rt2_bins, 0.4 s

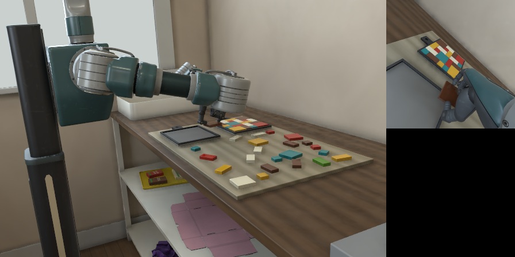R 493 79 66, 0 1 -100, 100 9 0, 29, tips 17 17 108, 16 77 108, 6 45 63, -10 43 56, -22 42 51. Base. Camera -97 -1101 400, 38 89 -25, 91 -41 -7

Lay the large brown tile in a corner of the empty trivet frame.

0 118 195 126 128 129 119 218 128 128 128 128 128 128 128 128 128 128 128 128 128 128 128 128 128 128
